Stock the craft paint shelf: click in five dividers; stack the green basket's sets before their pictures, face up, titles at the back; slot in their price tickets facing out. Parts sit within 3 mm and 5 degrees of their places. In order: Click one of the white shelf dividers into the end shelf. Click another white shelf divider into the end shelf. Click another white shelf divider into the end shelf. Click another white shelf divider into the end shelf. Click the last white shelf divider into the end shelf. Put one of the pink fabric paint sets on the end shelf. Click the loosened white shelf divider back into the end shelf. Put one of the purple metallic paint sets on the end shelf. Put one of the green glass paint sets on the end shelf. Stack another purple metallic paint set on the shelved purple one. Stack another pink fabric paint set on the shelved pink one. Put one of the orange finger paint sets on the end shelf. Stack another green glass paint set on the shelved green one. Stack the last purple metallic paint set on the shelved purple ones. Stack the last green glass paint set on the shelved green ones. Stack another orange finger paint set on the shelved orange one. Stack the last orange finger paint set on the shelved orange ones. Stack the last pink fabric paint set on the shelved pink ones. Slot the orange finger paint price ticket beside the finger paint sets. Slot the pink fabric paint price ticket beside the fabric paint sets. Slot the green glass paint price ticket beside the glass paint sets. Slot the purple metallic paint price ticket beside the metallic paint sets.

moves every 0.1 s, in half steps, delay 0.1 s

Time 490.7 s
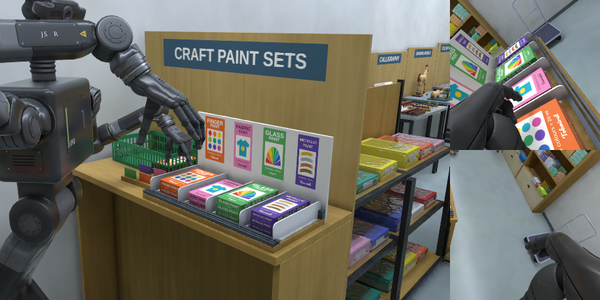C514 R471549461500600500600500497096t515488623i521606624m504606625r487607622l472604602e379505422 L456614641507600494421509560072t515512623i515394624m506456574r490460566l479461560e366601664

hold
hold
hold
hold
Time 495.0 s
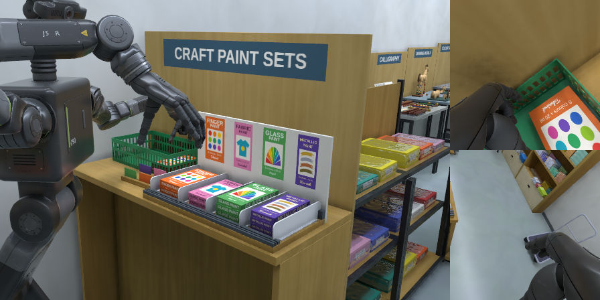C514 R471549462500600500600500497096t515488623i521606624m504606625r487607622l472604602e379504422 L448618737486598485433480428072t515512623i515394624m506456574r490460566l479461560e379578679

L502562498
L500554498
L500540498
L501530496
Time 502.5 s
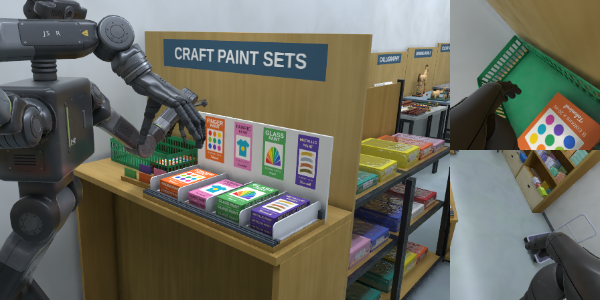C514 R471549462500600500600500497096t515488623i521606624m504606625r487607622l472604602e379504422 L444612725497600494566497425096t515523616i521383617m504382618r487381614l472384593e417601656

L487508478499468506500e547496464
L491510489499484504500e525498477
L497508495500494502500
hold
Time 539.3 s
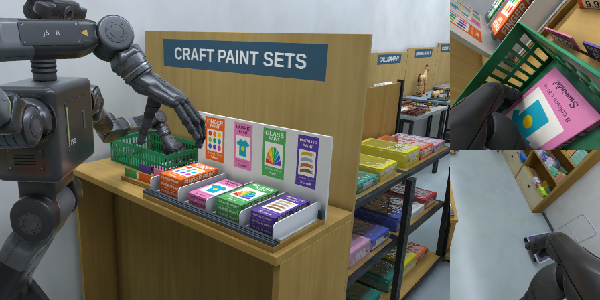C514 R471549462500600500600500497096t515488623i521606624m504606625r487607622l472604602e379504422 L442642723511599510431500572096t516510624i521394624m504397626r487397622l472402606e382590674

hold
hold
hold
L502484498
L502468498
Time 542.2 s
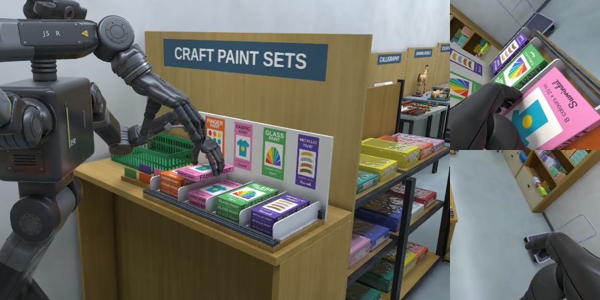C514 R472549462500600500600500497096t515488623i521606624m504606625r487607622l472604602e379504422 L484618628507599508426500568096t516508624i521396625m504397626r487398622l472402606e399601664

L532520484
L513516494
L502508500
hold
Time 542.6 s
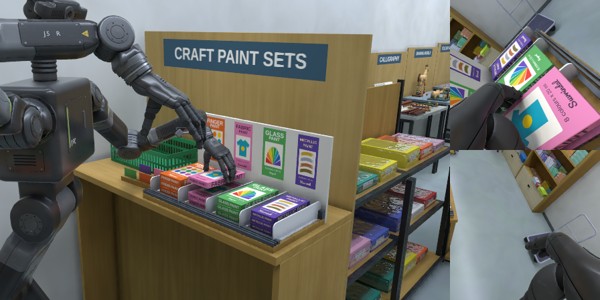C514 R472549462500600500600500497096t515488623i521606624m504606625r487607622l472604602e379504422 L493621623508599508427500568096t516508624i521396625m504397626r487398622l472402606e406603660

hold
hold
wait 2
L498498502
hold
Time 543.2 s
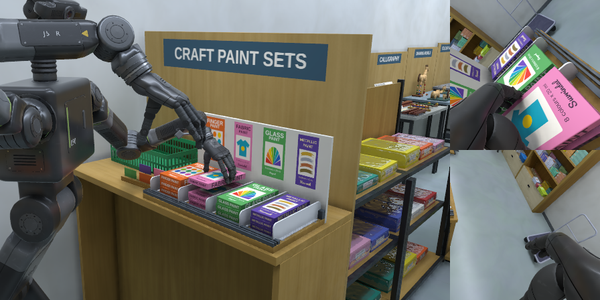C514 R471549462500600500600500497096t515488623i521606624m504606625r487607622l472604602e379504422 L493622623508599508427501568096t516508624i521396625m504397626r487398622l472402606e405603660

L500496502
hold
hold
hold
L498502500502500498500
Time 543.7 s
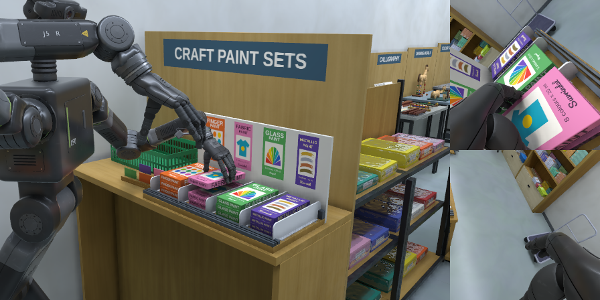C514 R471549462500600500600500497096t515488623i521606624m504606625r487607622l472604602e379504422 L493622623508599508427501568096t516508624i521396625m504397626r487398622l472402606e405603660

L498508500t499479503i500512503m500506500
L498520498505500497500
L501526496
L501528496503500496500
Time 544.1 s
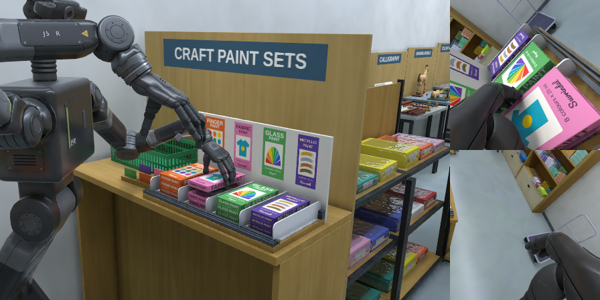C514 R471549462500600500600500497096t515488623i521606624m504606625r487607622l472604602e379504422 L492625623510599510427500568096t516508624i521396624m504398625r487397622l472402606e404604660

L500524498
L500516500
L500508500
hold
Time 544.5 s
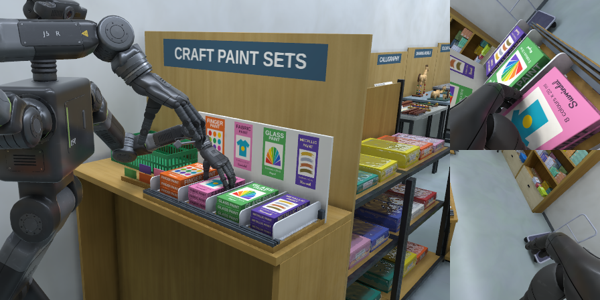C514 R471549462500600500600500497096t515488623i521606624m504606625r487607622l472604602e379504422 L493629623511599511427501568096t516508624i521396625m504398625r487398622l472402606e402606659

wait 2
L500500500t499490502i500506502m500503500r500502501
L500498500t499500500i500501500m500500501r500500501
Lt500501500i500499500m500499500r500499500l500499500
Lt500501500i500499500m500498500r500498500l500498499
Lt501500500i500498500m500498500r500497499l500498499
Lt500501500i500499500m500497500r500497499l500497499
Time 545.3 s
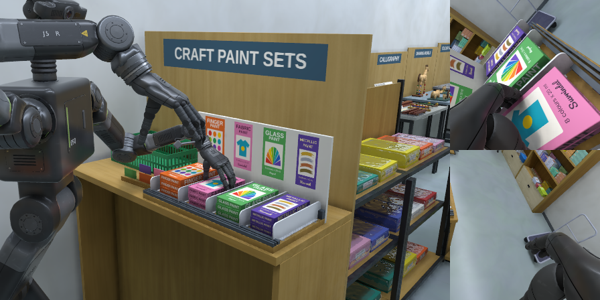C514 R471549462500600500600500497096t515488623i521606624m504606625r487607622l472604602e379504422 L493629623511599510427501568096t515512623i521392624m504396626r487396622l472402606e402606659

Lt500503498i500498499m500496498r500496498l500494496
Lt500503499i500499500m500498499r500498499
L500498502l500495497
L498496502496502497500t500504498i500500499
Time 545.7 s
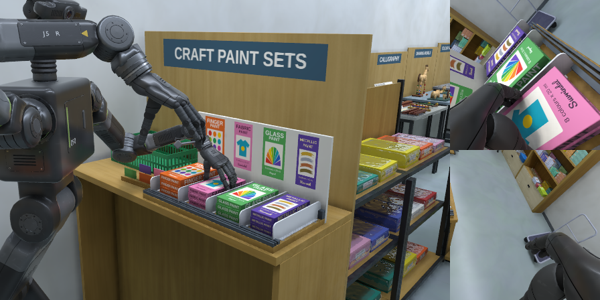C514 R471549462500600500600500497096t515488623i521606624m504606625r487607622l472604602e379504422 L493629623511599510427501568096t515512623i521392623m504393624r487392621l472396602e402606659

L498492502495502493500i500501500
L498488502493502493500t499504498
L496482501493502493500t500504498
L498474502t499504498
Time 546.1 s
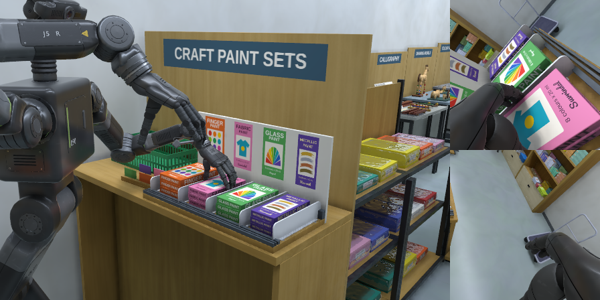C514 R471549462500600500600500497096t515488623i521606624m504606625r487607622l472604602e379504422 L493628623515599506428507569096t515513622i521392623m504392625r487392621l472394601e400606659

L498466502498500498500
L500460502t500503499
L502456500t501499501e516492504
L502466500t501498502
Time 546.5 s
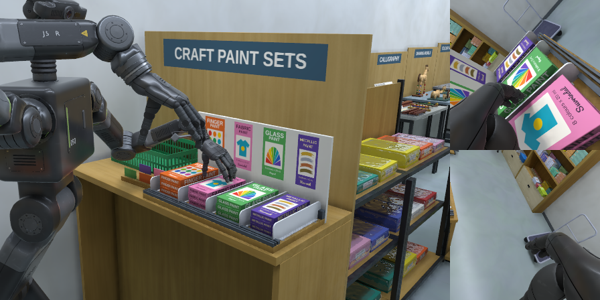C514 R471549462500600500600500497096t515488623i521606624m504606625r487607622l472604602e379504422 L492621623517598505428509569096t515516621i521393623m504392625r487392621l472394601e400604661

L500482498
Lt500498501
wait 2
Lm500501500
Li499500500m500515500r500508501l500502501
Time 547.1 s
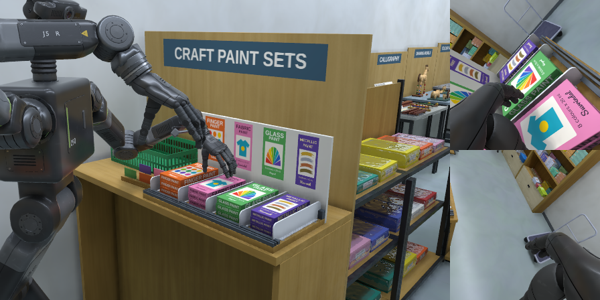C514 R471549462500600500600500497096t515488623i521606624m504606625r487607622l472604602e379505422 L492618623517598505428509569096t515514623i521393623m504392625r487392621l472394601e402604661

Li496501500m500547486r500538497l501518506
Lt500499500i495502500m501559462r502564472l505551500
Lm502544454r502555451l507564473
Lm502519467r502529450l506546456
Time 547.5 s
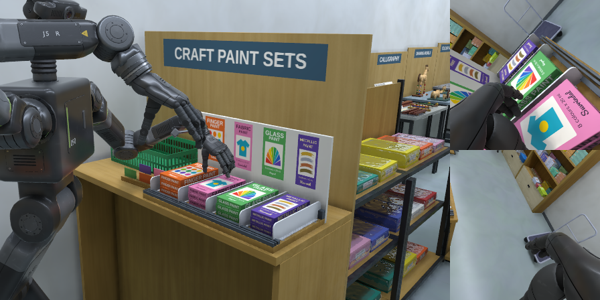C514 R471549462500600500600500497096t515488623i521606624m504606625r487607622l472604602e379505422 L492618623517598505428509569083t515513623i517394623m504438611r487431617l473416608e402604661

Lr501506471l502518461
Lm500501494l500500482
Lm500500496l500499493
Lr500500499
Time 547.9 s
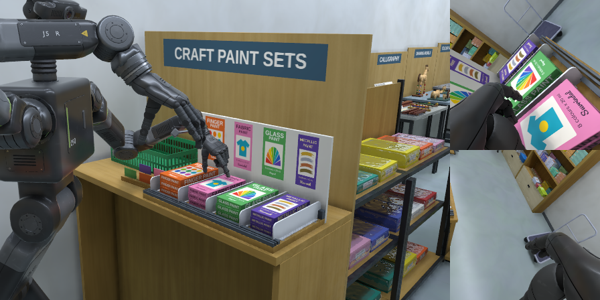C514 R471549462500600500600500497096t515488623i521606624m504606625r487607622l472604602e379505422 L492618623517598505428509569072t516512623i516395623m506456577r490460567l478462563e402604661

hold
Ll501500499
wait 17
L500498502t499498501i499502501
L499490504500502500500t499487502i499514502
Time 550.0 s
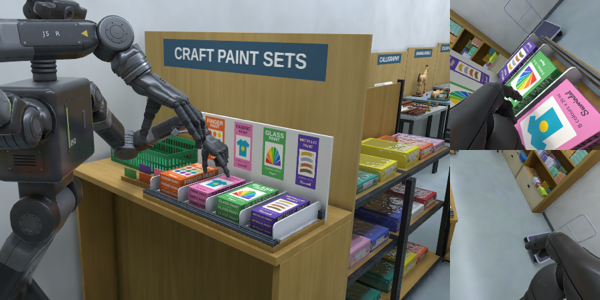C514 R471549462500600500600500497096t515488623i521606624m504606625r487607622l472604602e379505422 L492618623517598505428509569072t516512623i516395623m506456575r490460566l479461560e402604661

L497480508500506500500t499482502i499519502
L491466523500516502500t500486501
L484456542501528504500t500490500i500512500
L474446569503544506500t500490499i500512500
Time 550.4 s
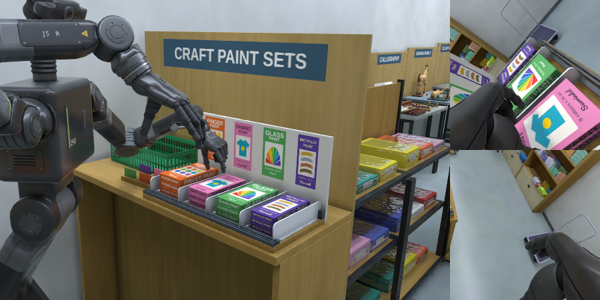C514 R471549462500600500600500497096t515488623i521606624m504606625r487607622l472604602e379505422 L491613626516599504433508574046t515496625i515413625m506456575r490460566l479461560e403601663

L466444586505558509500t500488500i500512500
L466446590505560507500t500489500i500512500
L469452583505556507500t500490500i500505500
L476466559503542505500t500491500i500505500
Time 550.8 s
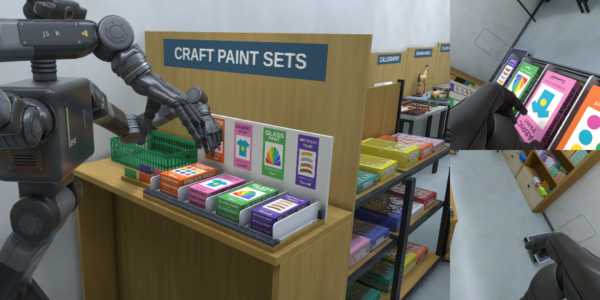C514 R471549462500600500600500497096t515488623i521606624m504606625r487607622l472604602e379505422 L485603642513599502464503593027t515483625i515427625m506456575r490460566l479461560e404590670

L483478536503526505500t501499499i501505499
L492490515502512502500t501486497i502519496m500500498r500499498l500500498
Lt500497500i500502500m500500499r500499500l500500499
Lt501489498i501507498r500500499
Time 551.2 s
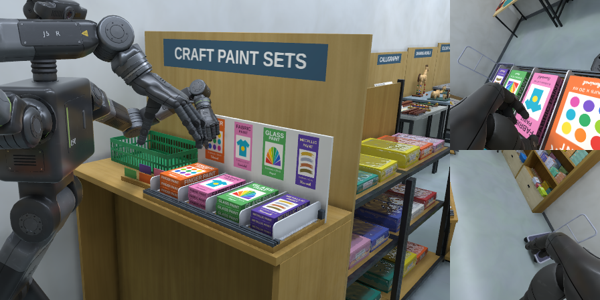C514 R471549462500600500600500497096t515488623i521606624m504606625r487607622l472604602e379505422 L482599649512599501480501598011t515473623i516439624m506456574r490460565l479461559e407584673

Lt500503501i499492502m500500501r500500501l500500501
hold
hold
hold
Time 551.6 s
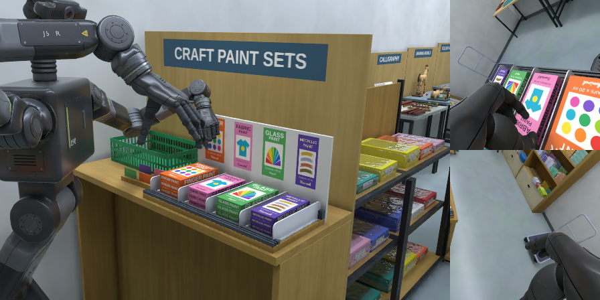C514 R471549462500600500600500497096t515488623i521606624m504606625r487607622l472604602e379505422 L482599649512599501480501598013t515473624i515433625m506456574r490460566l478461560e407584673

L500500498
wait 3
B499498504
B495493515
B490486532
